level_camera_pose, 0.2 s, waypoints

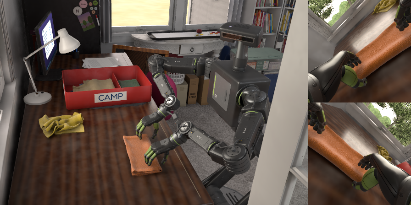R 4 920 1410, -16 99 -5, -93 -17 -32, 55, tips 15 12 124, 21 81 125, 4 82 125, -13 82 122, -28 84 109. L 49 922 1209, -17 99 -2, 97 17 14, 54, tips 15 -12 125, 21 -81 126, 4 -82 126, -13 -82 122, -27 -84 109. Base. Camera 956, 2 45 89, 100 -5 0
R501730602484599495407483468055t500500500i500500500m500500500r500500500l500500500 L512731552483599498597517514054t500500500i500500500m500500500r500500500l500500500 B500500500

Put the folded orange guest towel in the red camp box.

R501733602484599495407483468055 L512734552483599498597517514054
